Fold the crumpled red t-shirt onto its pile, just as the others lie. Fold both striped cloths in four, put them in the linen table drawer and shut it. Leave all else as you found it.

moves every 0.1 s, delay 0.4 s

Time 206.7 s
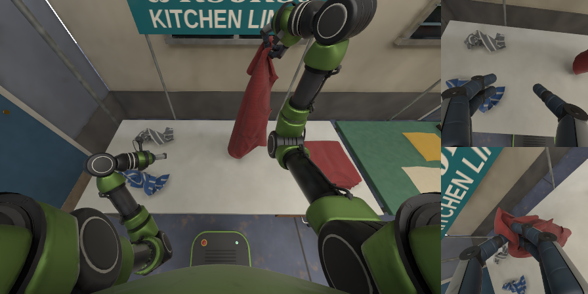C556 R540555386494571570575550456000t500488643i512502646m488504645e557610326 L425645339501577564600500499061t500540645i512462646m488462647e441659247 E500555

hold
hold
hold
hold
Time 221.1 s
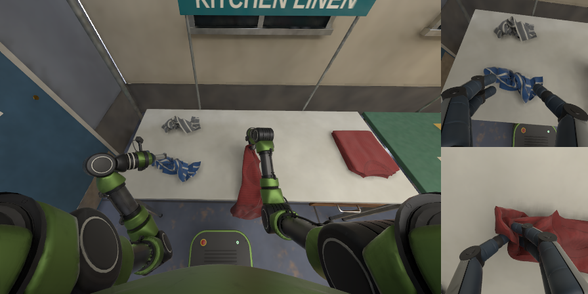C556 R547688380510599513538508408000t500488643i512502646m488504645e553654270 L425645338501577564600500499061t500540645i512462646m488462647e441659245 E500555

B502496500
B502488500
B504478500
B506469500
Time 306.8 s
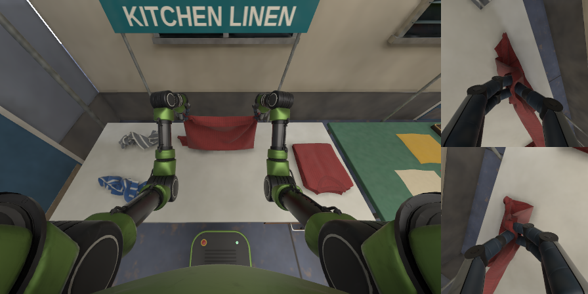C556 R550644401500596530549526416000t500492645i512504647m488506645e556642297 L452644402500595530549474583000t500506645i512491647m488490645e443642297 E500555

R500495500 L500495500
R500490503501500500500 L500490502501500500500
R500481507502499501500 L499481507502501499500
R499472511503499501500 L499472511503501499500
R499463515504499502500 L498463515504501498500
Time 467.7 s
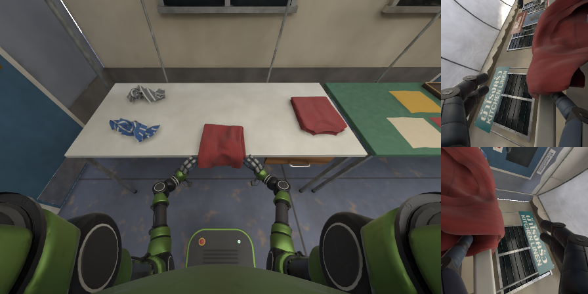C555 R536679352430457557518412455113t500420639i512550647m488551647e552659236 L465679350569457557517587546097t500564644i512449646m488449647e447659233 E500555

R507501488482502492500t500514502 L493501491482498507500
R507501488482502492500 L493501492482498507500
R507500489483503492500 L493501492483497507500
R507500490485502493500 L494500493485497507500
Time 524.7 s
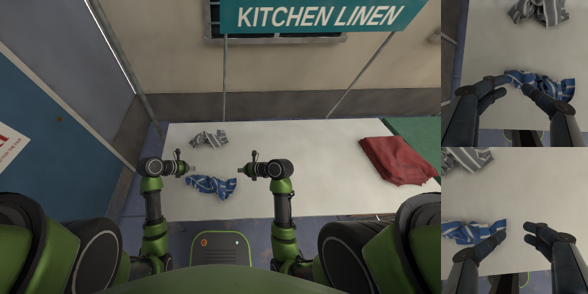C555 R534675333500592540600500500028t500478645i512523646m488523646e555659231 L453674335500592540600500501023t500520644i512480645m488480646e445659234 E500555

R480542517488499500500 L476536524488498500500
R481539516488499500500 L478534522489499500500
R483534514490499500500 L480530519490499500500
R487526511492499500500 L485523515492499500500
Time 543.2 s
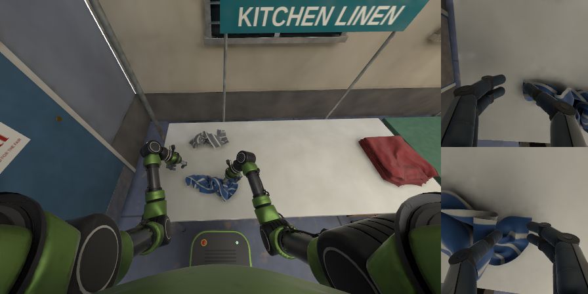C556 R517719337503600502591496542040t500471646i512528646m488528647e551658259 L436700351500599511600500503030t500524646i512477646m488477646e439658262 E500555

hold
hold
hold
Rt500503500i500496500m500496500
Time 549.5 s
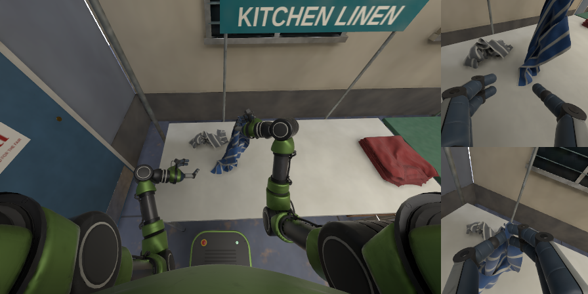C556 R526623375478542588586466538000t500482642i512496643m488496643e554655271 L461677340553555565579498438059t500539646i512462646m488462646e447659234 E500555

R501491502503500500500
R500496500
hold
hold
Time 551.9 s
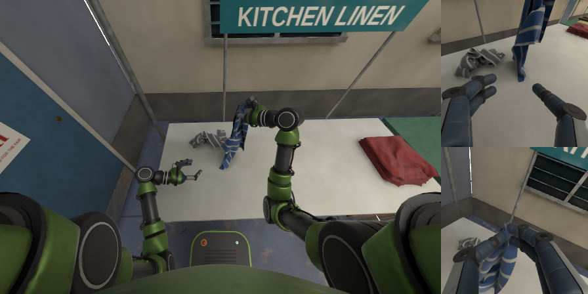C556 R527609381475530592585462535000t500482642i512496643m488496643e555652280 L465677339560547565573500432059t500539646i512462646m488462646e447659233 E500555

hold
hold
hold
hold
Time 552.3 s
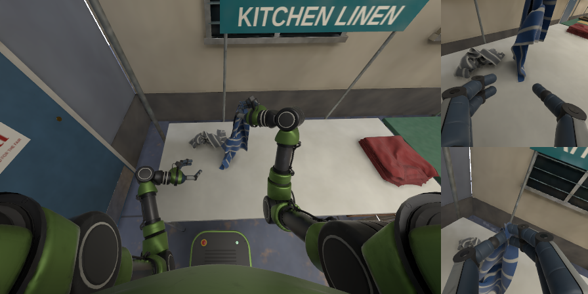C556 R527609381475530592585462535000t500482642i512496643m488496643e555652280 L465677339560547565573500432059t500539646i512462646m488462646e447659233 E500555

hold
R500495499501500500500 L500496500501500500500
R500489500502500500500 L500493501502500499500
R500478502503500500500 L500486502503499498500
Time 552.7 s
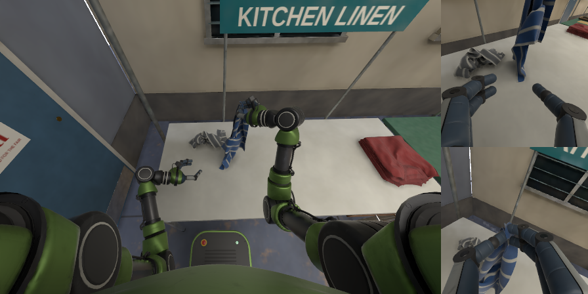C556 R527609381475530592585462535000t500482642i512496643m488496643e555652280 L465677339560547565573500432059t500539646i512462646m488462646e447659233 E500555

R500469503504500500500 L500481503505499496500
R500459504506500500500 L500474504506498494500
R500452505507500500500 L500470505508498493500
R500447506508500501500 L500466506508498493500
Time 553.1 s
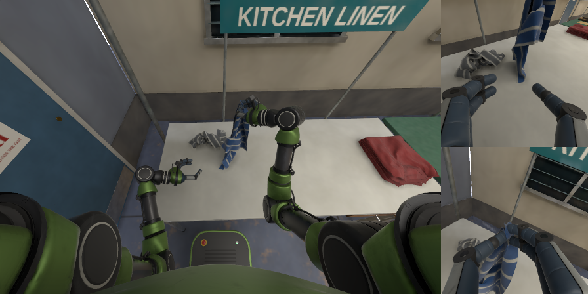C556 R526608381476529592585461535000t500482642i512496643m488496643e555652281 L465675339560546565573500432059t500539646i512462646m488462646e447659234 E500555

R500445506508500501500 L499466506509498493500
R500449506508500500500 L499468506508498493500
R500454505507500500500 L499471505507498494500
R500464503506500500500 L500477504505498495500
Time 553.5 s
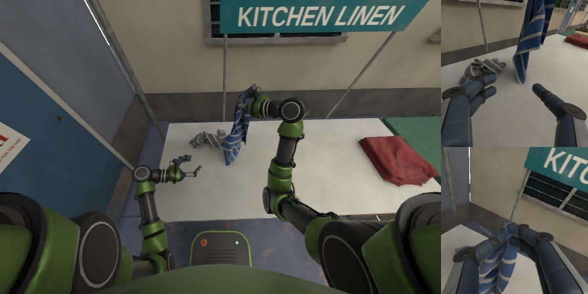C556 R526595383476524594585459532000t500482642i512496643m488496643e555648288 L465667341562538569575500434059t500539646i512462646m488462646e448659234 E500555

R500474502 L500483502504498496500
R500485500 L500490501503499498500
hold
hold
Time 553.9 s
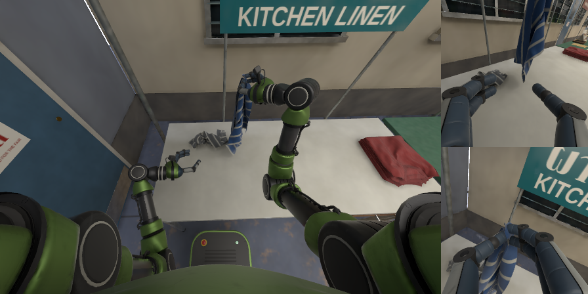C556 R526579385475516596586457529000t500482642i512496643m488496643e555641299 L465657343562528573576500435059t500539646i512462646m488462646e447659234 E500555

hold
hold
hold
hold
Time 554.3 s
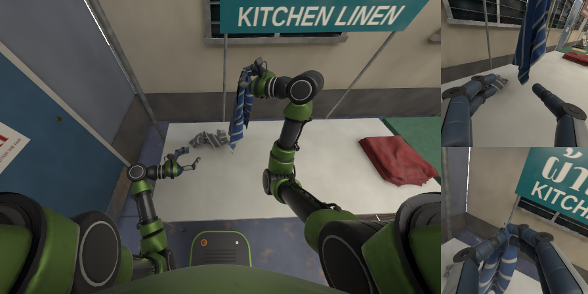C556 R526575386475514596586457528000t500482642i512496643m488496643e555638303 L465654343562524575577500436059t500539646i512462646m488462646e447659234 E500555

hold
hold
hold
hold
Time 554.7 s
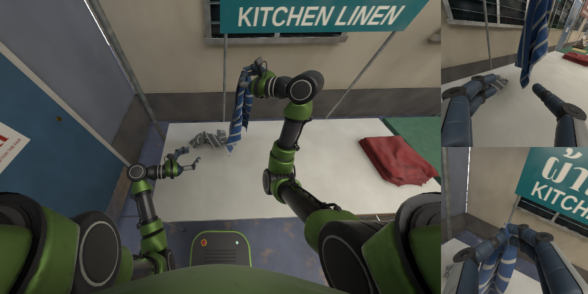C556 R526574386475514596586457528000t500482642i512496643m488496643e555638303 L465654344562524575577500436059t500539646i512462646m488462646e447659235 E500555

hold
hold
hold
hold
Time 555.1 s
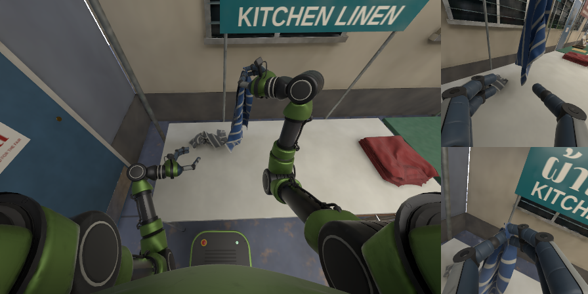C556 R526575386475514596586457528000t500482642i512496643m488496643e555638303 L465654344562524575577500436059t500539646i512462646m488462646e447659235 E500555

hold
hold
hold
hold
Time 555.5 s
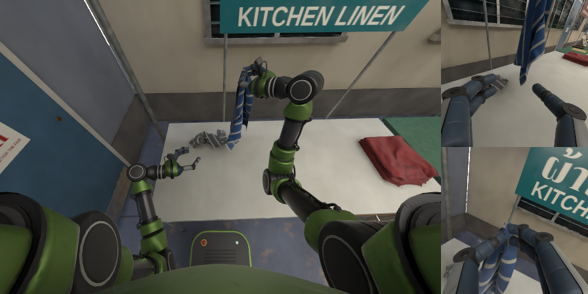C556 R526575386475514596586457528000t500482642i512496643m488496643e555638303 L465654344562524575577500436059t500539646i512462646m488462646e447659235 E500555

hold
hold
hold
hold
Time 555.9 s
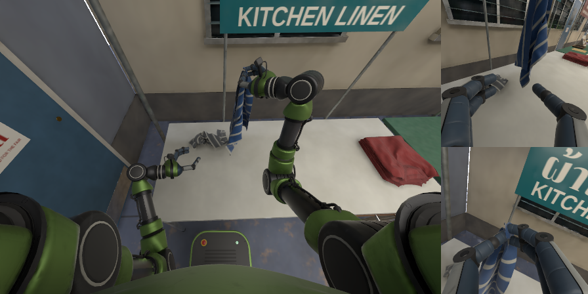C556 R526575386475514596586457528000t500482642i512496643m488496643e555638303 L465654344562524575577500436059t500539646i512462646m488462646e447659235 E500555

hold
hold
hold
hold
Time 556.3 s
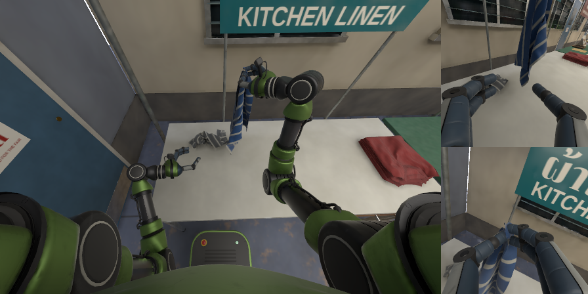C556 R526575386475514596586457528000t500482642i512496643m488496643e555638303 L465654344562524575577500436059t500539646i512462646m488462646e447659235 E500555

hold
hold
hold
hold
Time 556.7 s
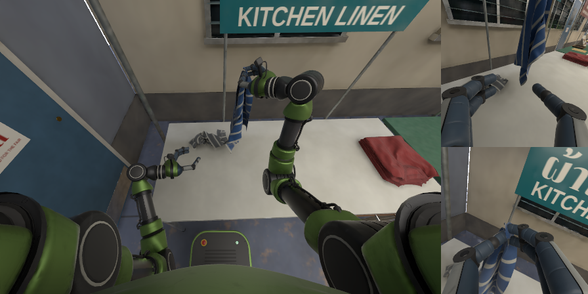C556 R526575386475514596586457528000t500482642i512496643m488496643e555638303 L465654344562524575577500436059t500539646i512462646m488462646e447659235 E500555

hold
hold
hold
hold
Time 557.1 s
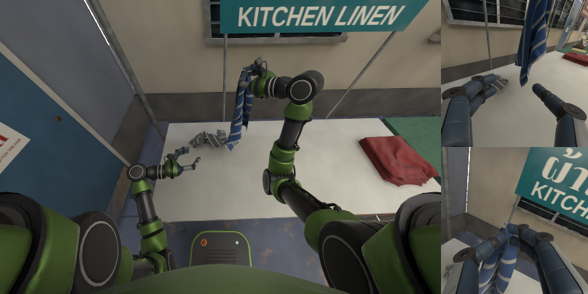C556 R526575386475514596586457528000t500482642i512496643m488496643e555638303 L465654344562524575577500436059t500539646i512462646m488462646e447659235 E500555

hold
hold
hold
hold
hold
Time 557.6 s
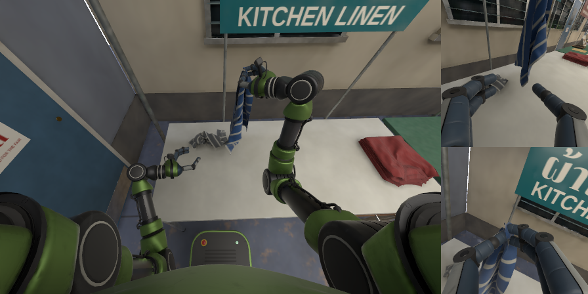C556 R526575386475514596586457528000t500482642i512496643m488496643e555638303 L465654344562524575577500436059t500539646i512462646m488462646e447659235 E500555

hold
L504501499500499500500t500495500i500505500m500505500
L508504501501497499500t500491498i500506499m500506499
L516508503503494499500t500497500i500503500m500503500
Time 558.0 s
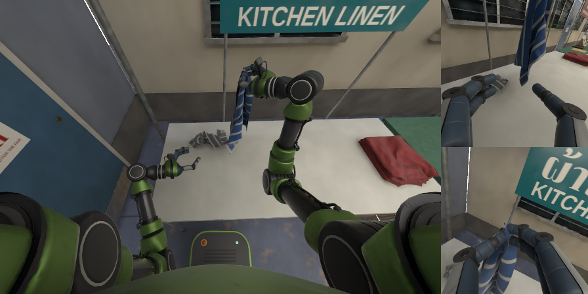C556 R526575386475514596586457528000t500482642i512496643m488496643e555638303 L465654344562524575577500436059t500539646i512462646m488462646e447659235 E500555

L523511504504492498500t500492499i500506500m500506500
L532515505505489497500t500501501i500500501m500500501
L537518507506487497500
L540521507507486497500i500498500m500498500
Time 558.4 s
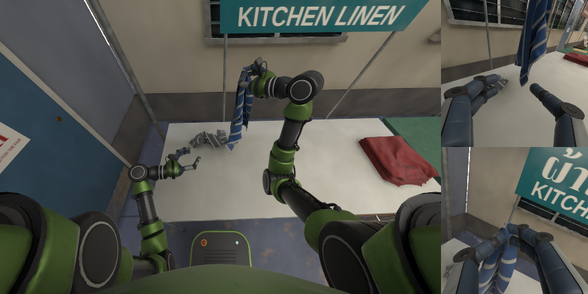C556 R526575386475514596586457528000t500482642i512496643m488496643e555638303 L466655344561524576578500437049t500533645i512467646m488467646e448659234 E500555

L541521508507486497500t500502500
R500499499 L541522508507485497500
L541522508507485497500
L541522508507485497500
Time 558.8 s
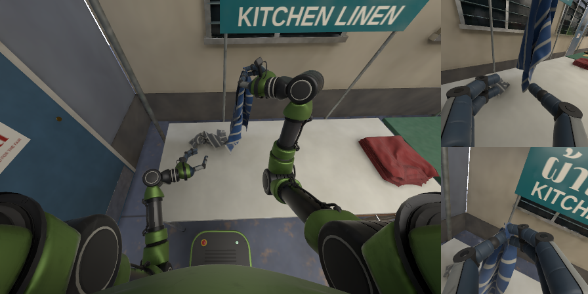C556 R526575386475514596586457528000t500482642i512496643m488496643e555638303 L476659347552518584585501447048t500533646i512468647m488468647e448658226 E500555

L541521508507486497500
L538520507506487497500
L534518506505488497500
L526515504504490498500
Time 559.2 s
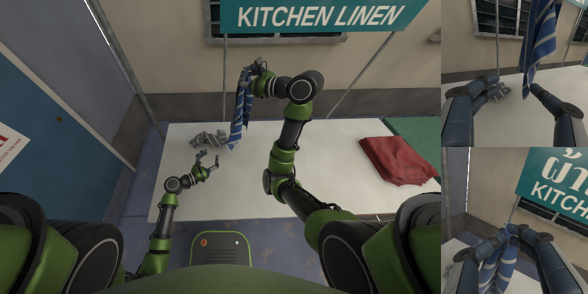C556 R526574386475514596586457528000t500482642i512496643m488496643e555638303 L488666350538509592592501461050t500534646i512467646m488467647e442657220 E500555

L519510503503493499500
L511506501
L506503500
hold
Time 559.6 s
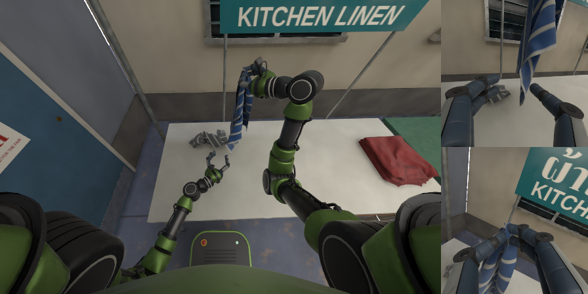C556 R526574386475514596586457528000t500482642i512496643m488496643e555638303 L500672353525502597597500475050t500534646i512467646m488467647e436657223 E500555

hold
hold
R500499499500501502500 L500499499
R500499499500502504500 L500498498
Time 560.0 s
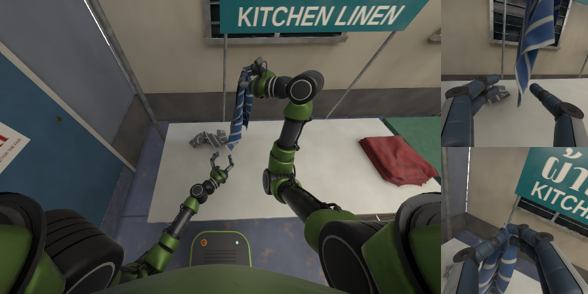C556 R526574386475514596586457528000t500482642i512496643m488496643e555638303 L503674354520500598598500480050t500534646i512467646m488467647e436658227 E500555

R499500499499504507500 L500496498500501500500
R499500499499506510500 L500494497501502500500
R499500500498509513500 L500492496
R498500500498510516500 L501491496501503500500
R499500501497511518500 L501490495501503499500
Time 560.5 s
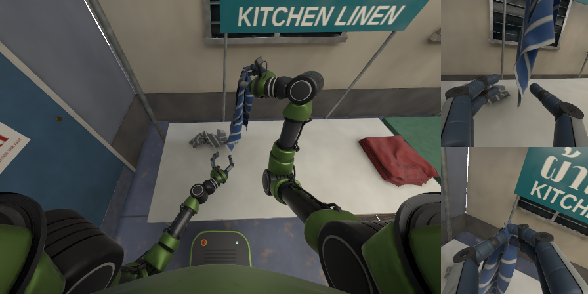C556 R526575386476513596587459527000t500482642i512496643m488496643e555638302 L503674354521500598598500479050t500534646i512467646m488467647e436658227 E500555

R498500501497512518500 L501490495501503499500
R499501501497512518500 L501490495501503500500
R499500500498512518500 L501489495501503500500
R499500500498512519500 L501489496501503500500
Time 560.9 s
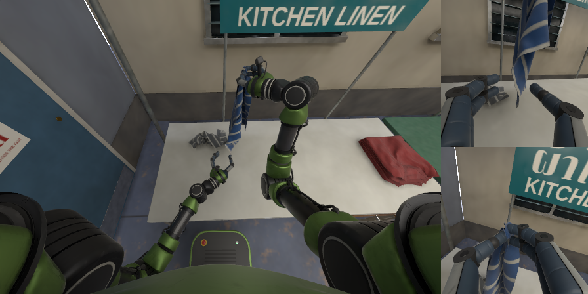C556 R526575386483513598594472520000t500482642i512496643m488496643e553641300 L504672353523499597597500477050t500534646i512467646m488467647e435658226 E500555

R499500500498512519500 L501490496501503500500
R499500501497512519500 L501490496501503500500
R498500501497512518500 L501490496501503500500
R498500501497512518500 L501490496501503499500
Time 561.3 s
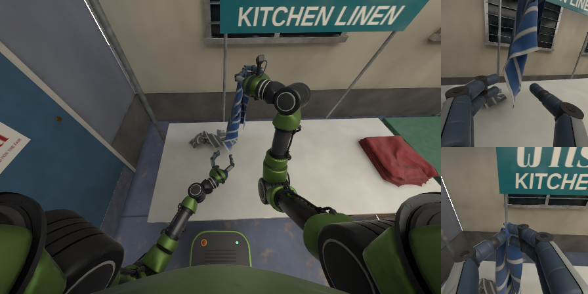C556 R526575387493514599599492508000t500482642i512496643m488496643e551643296 L504669352526498597597500474050t500534646i512467646m488467647e435658225 E500555

R498500501497512518500 L501489496501503499500
R499500501497512518500 L501489496
R499500501497513518500 L502489496501502500500
R499500501497513518500 L502490496501502500500
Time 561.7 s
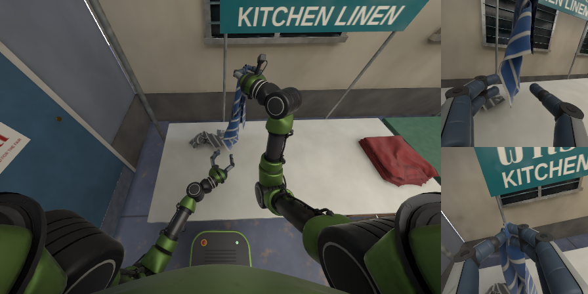C556 R526575388503517598599513494000t500483642i512496643m488496643e548645293 L504666351529497596596500471050t500534646i512467646m488467647e435657225 E500555

R499500501496513518500 L501490496502503500500
R499499501496513518500 L501490497
R499499501496513518500 L501490497501503500500
R499499501496513518500i500481488 L501490497501503499500
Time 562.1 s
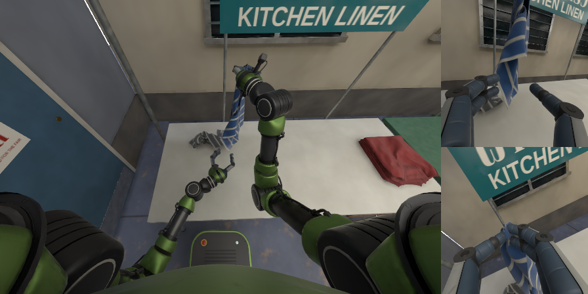C556 R526576389513522597593531480000t500483642i512496643m488496643e544645292 L505663350532496595595500468050t500534646i512467646m488467647e435657224 E500555

R499499501496512518500 L501490497
R499499501496513518500 L501490496501502500500
R499500501496513517500 L501490497501502500500
R500500501497512516500 L501491497501502500500
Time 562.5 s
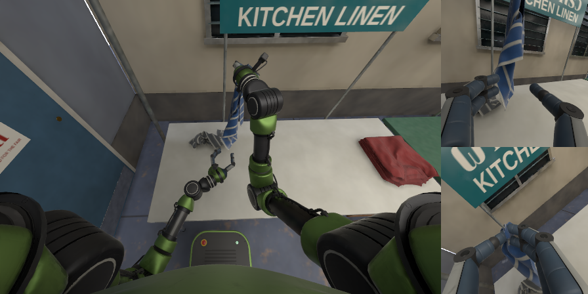C556 R526576390521530593581547466000t500483642i512496643m488496643e540644293 L505660349534495594594500466050t500534646i512467646m488467647e435657223 E500555

R500499501497510514500 L501491497501502500500
R500499500498508511500 L501493497501502500500
R500499500498506508500 L501495498
R500499499 L501497498
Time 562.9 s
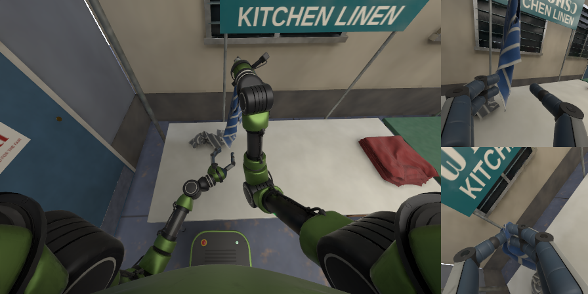C556 R526577390527539588565560454000t500483642i512496644m488496643e536642295 L506657348537494593593500463050t500534646i512467646m488467647e436657223 E500555

hold
R500499498500501501500
hold
hold
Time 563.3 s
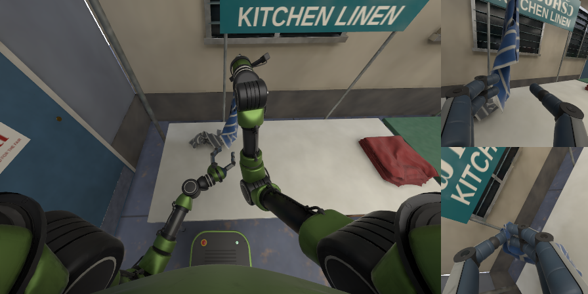C556 R526577391529545585553566447000t500483642i512496644m488496643e534640297 L506655348538493592592500462050t500534646i512467646m488467647e436657223 E500555

R501499499
hold
hold
hold
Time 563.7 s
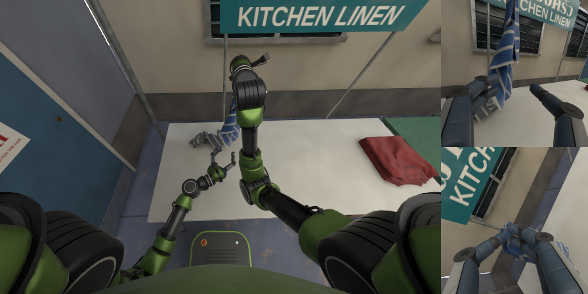C556 R526577391530545584552566446000t500483642i512496644m488496643e533639297 L506654348539493592592500461050t500534646i512467646m488467647e436657223 E500555

R501499498 L501500499
hold
hold
R501499499
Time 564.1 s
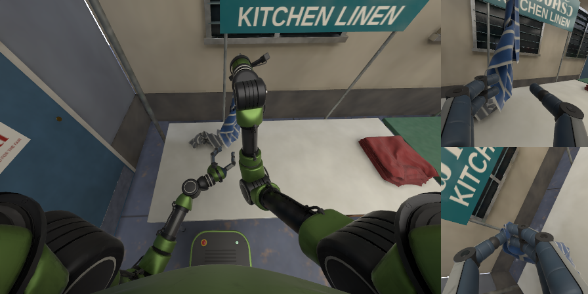C556 R526577391530545584552566446000t500483642i512496644m488496643e533639297 L506654347539493592592500461050t500534646i512467646m488467647e436657223 E500555

hold
hold
hold
hold
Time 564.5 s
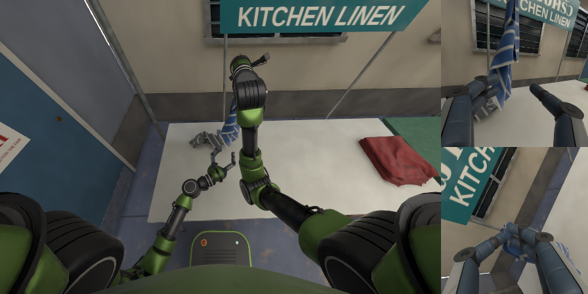C556 R526577391530545584552566446000t500483642i512496644m488496643e533639297 L506654348538493592592500461050t500534646i512467646m488467647e436657223 E500555

R499501494 L495499497499500500500
R496502489 L489499495498500501500
R492505479 L478499491495500502500
R488508471 L468498486492500503500
R484511461 L458498482489500504500
R481514455 L450498479488500505500
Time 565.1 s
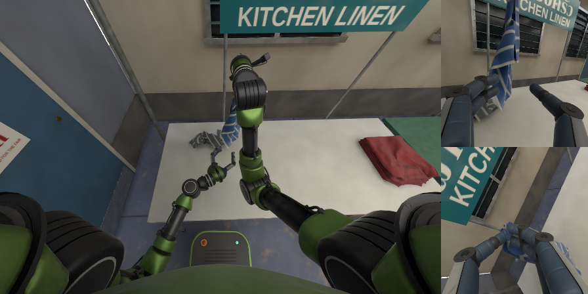C556 R526577391530545584552566446000t500483642i512496644m488496643e533639297 L506654347539493592592500461050t500534646i512467646m488467647e436657223 E500555

R479515451 L446498477487500506500
R479516451 L444498477486499506500
R484519456499500500500 L448499478485498506500
R490524462498500500500 L454500480484497506500
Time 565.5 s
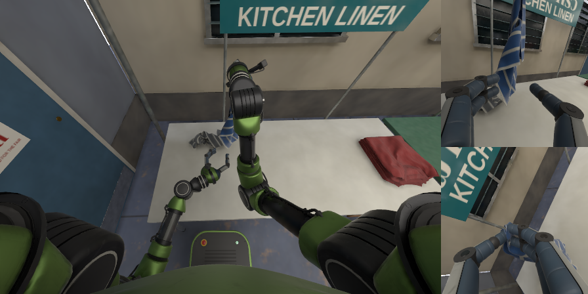C556 R523579383530545584552566446000t500483642i512496644m488496643e532643292 L497654344539501592592500461050t500534646i512467646m488467647e437655216 E500555

R500532473496500500500 L463502482484496506500
R509539483495500500500 L472504485483494506500
R517546492494500500500 L481505487483493506500
R523550499493500500500 L487506489483491506500
